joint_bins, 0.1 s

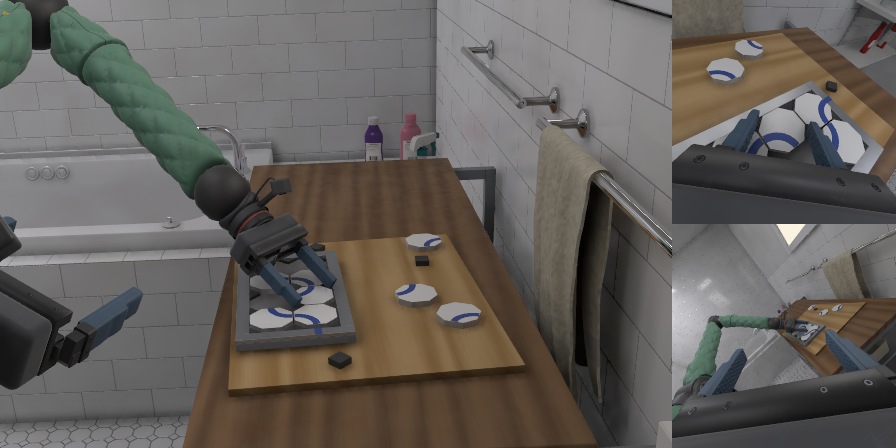R joints 46 24 -14 125 -83 70 12, 629 -49 1151, 8 99 -10, 91 -12 -41, 110. L joints -8 112 -14 124 -129 4 49, 687 477 887, 74 -38 -55, -46 -89 0, 67. Torso joints 512. Base. Camera 970 -573 1404, -21 91 -36, 98 21 -4

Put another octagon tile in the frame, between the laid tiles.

128 128 128 128 128 128 128 255 129 131 127 128 130 127 128 174 128 128 128 128
